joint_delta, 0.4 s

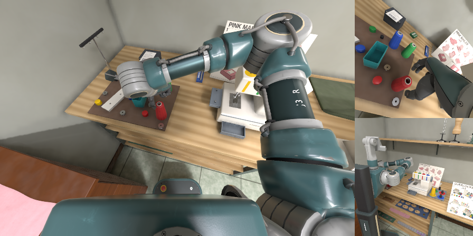R joints 102 10 -100 114 66 -99 123, 454 82 142, 0 0 -100, 94 -34 0, 62, tips 15 8 125, 24 85 126, 6 85 125, -10 40 66, -21 39 60. Torso joints 635. Base. Head 0 59. Camera 121 -1 541, 52 0 -86, 0 -100 0

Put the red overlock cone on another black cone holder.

R484498484498475508508491t500504500i499495500m500495500r500500500l501500499 B500500500
